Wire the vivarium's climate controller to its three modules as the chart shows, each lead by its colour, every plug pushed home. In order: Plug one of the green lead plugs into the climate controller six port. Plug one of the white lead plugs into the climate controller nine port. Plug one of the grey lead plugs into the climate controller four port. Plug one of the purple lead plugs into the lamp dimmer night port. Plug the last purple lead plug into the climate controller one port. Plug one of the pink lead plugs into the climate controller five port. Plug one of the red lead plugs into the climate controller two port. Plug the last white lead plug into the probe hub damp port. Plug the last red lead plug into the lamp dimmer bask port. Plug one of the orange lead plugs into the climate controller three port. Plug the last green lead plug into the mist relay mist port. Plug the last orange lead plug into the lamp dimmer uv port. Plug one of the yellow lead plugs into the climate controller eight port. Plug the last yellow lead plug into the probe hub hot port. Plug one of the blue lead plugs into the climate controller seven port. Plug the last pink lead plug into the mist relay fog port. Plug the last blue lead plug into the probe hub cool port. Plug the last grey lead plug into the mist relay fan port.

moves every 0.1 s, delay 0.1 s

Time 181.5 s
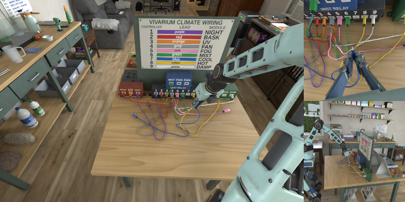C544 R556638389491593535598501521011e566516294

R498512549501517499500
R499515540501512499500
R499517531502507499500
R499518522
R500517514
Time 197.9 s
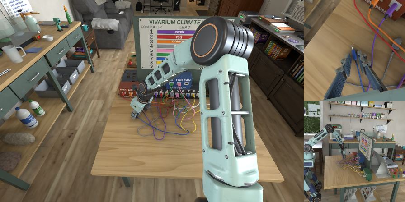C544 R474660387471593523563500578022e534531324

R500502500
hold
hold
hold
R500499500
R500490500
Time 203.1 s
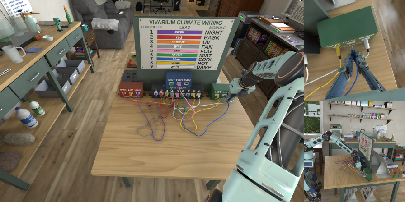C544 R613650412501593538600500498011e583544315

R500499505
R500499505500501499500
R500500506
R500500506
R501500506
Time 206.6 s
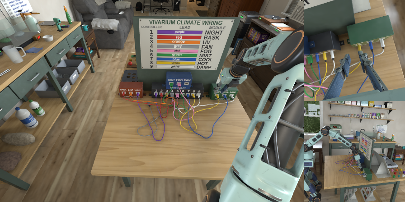C544 R593635413500593538600500500028e572531312

R438484499499496501500
R439485500499496501500
R441485500500496500500
R439485500500495500500
R438487500499495501500e479492496
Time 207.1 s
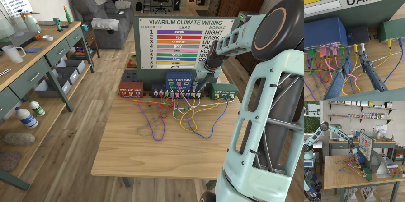C544 R559626412498593538600499508028e555521309

R438490500499495501500
R438495500500495500500
R437498500500495500500
R438504500500495500500
R441511500500496501500
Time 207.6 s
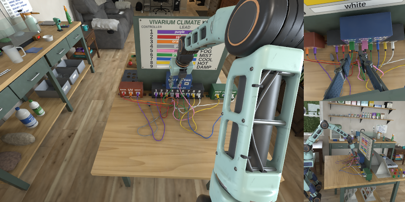C544 R525622412494593537599499517028e542518308

R447518499500497501500
R453524500500497500500
R462526500500497500500
R469527500
R476525499
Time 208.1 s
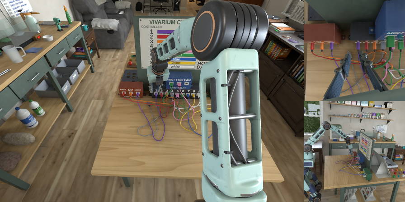C544 R500634412492593536597500522028e530523314

R483522499500499500500
R489518499
R496515500
R500509500
hold
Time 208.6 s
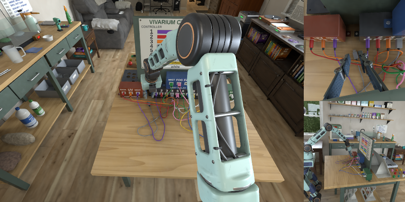C544 R493644411492593536597500523028e524528319

hold
R500500500
hold
R499505502
R498511506500499501500
R497518509
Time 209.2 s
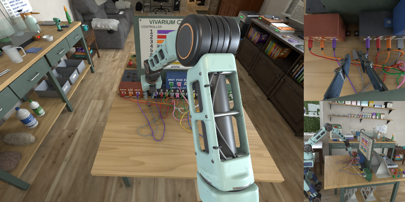C544 R493645412492593536597500523028e524529320

R497522510501498500500
R497522506
R498517503
R500511500
hold
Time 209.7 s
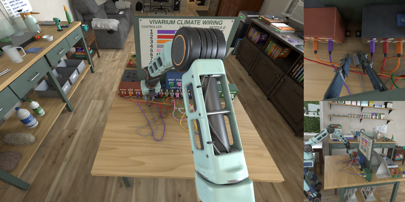C544 R492656415490593536597500526028e523536326

hold
hold
hold
R500501500
R500503500
R500505501
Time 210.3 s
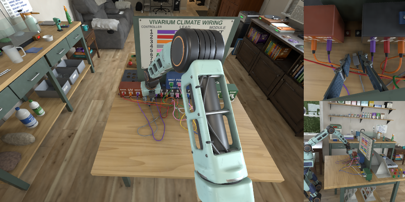C544 R492657415490593536597500526028e522536327

R500506501
R500506500
R500504498
R501501496
R501501494
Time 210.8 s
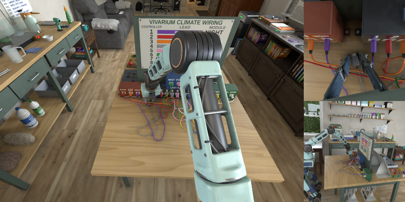C544 R492660415490593536597500526028e522538328

R501501494
R502501494
R502501494
R502502494
R501502495
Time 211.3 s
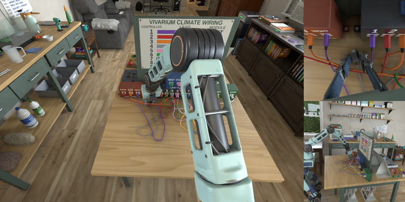C544 R493660412490593537597500526028e522536326

hold
R501503498
R501503499499500500490
R501503499499500500490
R500503499499500500490
R499503498499500500479
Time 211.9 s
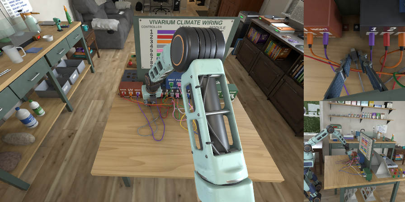C544 R493660412490593537597500525021e522535326

R498502499
hold
R499502499
hold
hold
R497499508
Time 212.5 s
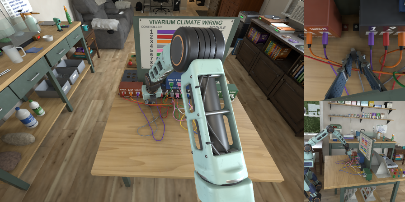C544 R493660411491593536597500525017e522535326

R495493515
R496482515
R498472508501501501500
R501467502501502501500
R503468499500503500500
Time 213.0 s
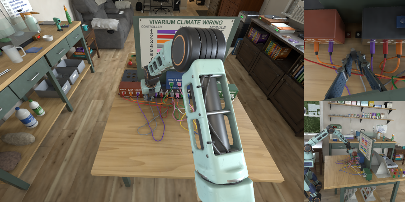C544 R492653416490593536597501525017e523535325

R506468497500504500500
R509470495500505500500
R514471493500505500500
R516474492500505499500
R518477491499504499500
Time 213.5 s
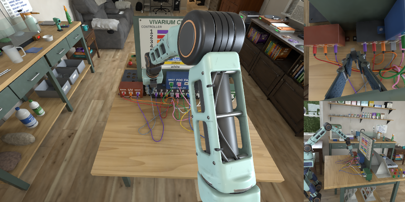C544 R496636414493592538598501517017e525525317

R517481491499503500500
R514486493499502500500
R511490495500502500500
R505494498
R502498499
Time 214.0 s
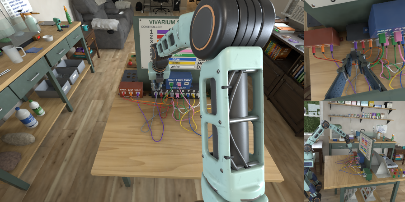C544 R504627410495593537599500512017e528519310

hold
hold
R509495497
R520490493500501500500
R530486490499502500500
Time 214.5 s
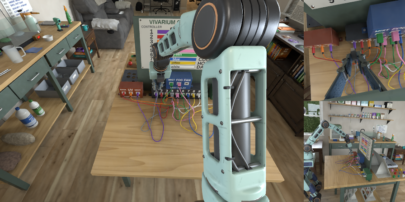C544 R506626409496593538599500512017e529518309

R535485490499503500500
R538488492499503500500
R541490494500503500500
R542493498500504500500
R542496502500504500500
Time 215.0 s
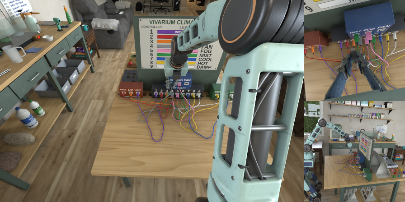C544 R525619405497593537600501507017e537513302

R540501508500503499500
R538504512500503499500
R532511516500504500500
R525515519500503500500e514515519
R515519516500502499500
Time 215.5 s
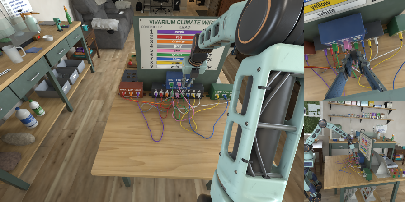C544 R546620410499593537600501500017e544516305

R506519511
R500515507
R500511504501501500500
hold
R500501500
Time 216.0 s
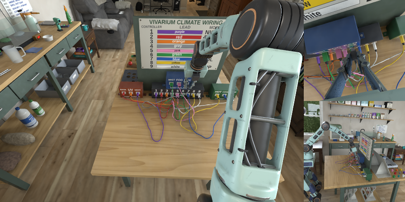C544 R550628416501593537600500498017e546522312

hold
hold
hold
hold
R499500502
R499499504
